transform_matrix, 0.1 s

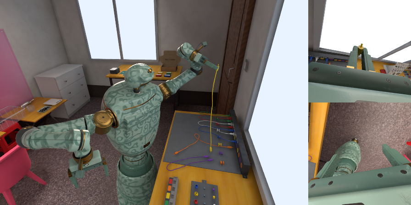R 297 -427 259, 0 1 -100, -36 -93 -1, 110. L 421 330 558, 92 12 -37, 26 -90 36, 12. Base. Camera 825 -556 860, -63 61 -48, 71 70 -5
right matrix: 0.933 -0.359 -0.004 0.297 -0.359 -0.933 0.008 -0.427 -0.006 -0.006 -1.000 0.259; gripper: 0.110
left matrix: 0.290 0.261 0.921 0.421 0.424 -0.898 0.121 0.330 0.858 0.355 -0.371 0.558; gripper: 0.012
base: 0.000 0.000 0.000

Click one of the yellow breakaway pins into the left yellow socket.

right matrix: 0.933 -0.359 -0.004 0.298 -0.359 -0.933 0.008 -0.427 -0.007 -0.006 -1.000 0.259
left matrix: 0.337 0.281 0.899 0.420 0.435 -0.893 0.116 0.334 0.835 0.351 -0.423 0.553; gripper: 0.000
